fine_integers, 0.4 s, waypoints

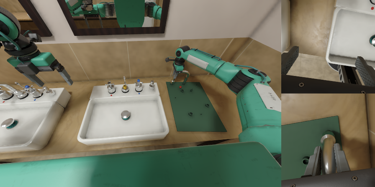R 729 -340 107, 0 -1 -100, 100 -8 0, 24. L 446 333 351, 0 0 -100, 0 -100 0, 110. Base. Camera 132 -6 628, 63 -5 -77, -8 -100 0
72854,-33962,10741,23045,21287,-115,2355,44592,33254,35091,-31366,12,32,11000,0,0,0

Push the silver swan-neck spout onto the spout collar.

71556,-29305,18226,23554,20714,-111,0,44577,33264,35095,-31361,11,28,11000,8,13,3
